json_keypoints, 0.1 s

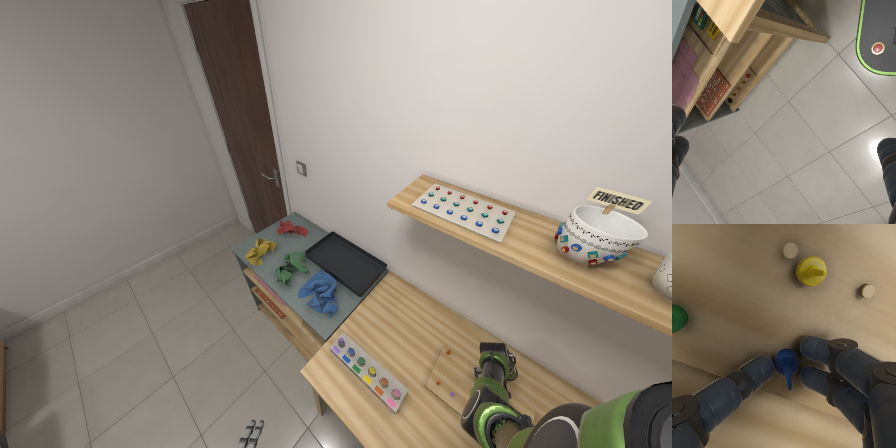R 368 -601 808, 1 4 -100, 22 98 4, 17, tips 0 -15 144, 12 20 147, -12 18 147. L 165 213 1011, 48 -5 -88, -87 8 -48, 126, tips 0 75 145, 12 -74 147, -12 -74 147. Base. Camera 114 -1 1845, 76 -3 -65, -4 -100 0
{"right": {"points": [366.3, -605.7, 928.3, 363.7, -618.9, 807.6, 371.8, -582.6, 809.2], "thumb": [0.0, -15.5, 144.5], "index": [11.5, 19.6, 147.1], "middle": [-11.5, 18.0, 147.1]}, "left": {"points": [107.8, 218.6, 1116.1, 101.6, 218.7, 975.8, 229.1, 207.4, 1046.1], "thumb": [0.0, 75.2, 145.4], "index": [11.5, -74.1, 146.5], "middle": [-11.5, -74.1, 146.5]}, "base": [0.0, 0.0, 0.000]}

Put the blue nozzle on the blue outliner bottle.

{"right": {"points": [365.2, -605.6, 922.4, 363.2, -614.5, 801.8, 369.8, -585.2, 803.3], "thumb": [0.0, -13.4, 146.0], "index": [11.5, 13.4, 147.0], "middle": [-11.5, 12.7, 147.0]}, "left": {"points": [108.5, 217.6, 1116.6, 102.0, 217.8, 976.3, 229.6, 206.4, 1046.5]}}
